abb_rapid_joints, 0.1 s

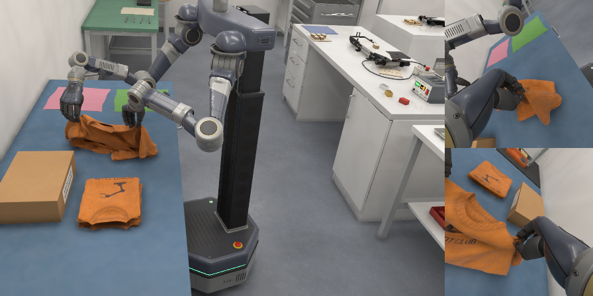R joints -1 47 -2 65 37 -91 -55, 597 -71 943, 2 5 -100, 41 91 5, 0, tips 13 46 120, 20 58 125, 4 59 125, -13 52 122, -28 54 109. L joints 51 60 -87 106 87 -69 -41, 383 58 945, 0 -6 -100, 1 100 -6, 0, tips 15 -47 121, 23 -58 126, 3 -55 124, -12 -51 122, -27 -53 109. Torso joints 612. Base. Camera 691 1473 1727, -38 -77 -52, -91 40 7
T_ROB_R: MoveAbsJ [-1.1,47.3,-2.2,64.9,36.7,-90.6,-55.4], vmax, fine, tool0;
T_ROB_R: g_MoveTo 0.0;
T_ROB_R: Set_thumb [12.6,46.3,120.3];
T_ROB_R: Set_index [19.8,57.7,125.3];
T_ROB_R: Set_middle [4.5,59.0,125.0];
T_ROB_R: Set_ring [-12.5,52.4,122.0];
T_ROB_R: Set_little [-27.9,54.4,109.5];
T_ROB_L: MoveAbsJ [51.1,60.1,-87.0,106.3,87.3,-68.9,-41.3], vmax, fine, tool0;
T_ROB_L: g_MoveTo 0.0;
T_ROB_L: Set_thumb [15.4,-47.0,121.0];
T_ROB_L: Set_index [22.9,-57.6,125.7];
T_ROB_L: Set_middle [3.1,-54.5,123.7];
T_ROB_L: Set_ring [-12.4,-51.3,121.7];
T_ROB_L: Set_little [-27.3,-53.2,109.3];
Set_torso [611.6];
Set_base [0.0,0.0,0.0];

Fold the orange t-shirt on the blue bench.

T_ROB_R: MoveAbsJ [-1.5,50.2,-1.3,66.6,37.4,-92.6,-51.8], vmax, fine, tool0;
T_ROB_R: Set_thumb [20.3,74.3,103.1];
T_ROB_R: Set_index [19.8,35.7,115.1];
T_ROB_R: Set_middle [5.0,47.2,119.6];
T_ROB_R: Set_ring [-12.5,53.0,122.0];
T_ROB_R: Set_little [-27.8,54.3,109.5];
T_ROB_L: MoveAbsJ [49.6,62.1,-81.9,108.9,90.6,-70.8,-37.3], vmax, fine, tool0;
T_ROB_L: Set_thumb [20.2,-76.3,102.3];
T_ROB_L: Set_index [19.5,-35.1,115.1];
T_ROB_L: Set_middle [4.8,-45.8,119.7];
T_ROB_L: Set_ring [-12.4,-51.5,121.7];
T_ROB_L: Set_little [-27.2,-53.2,109.3];
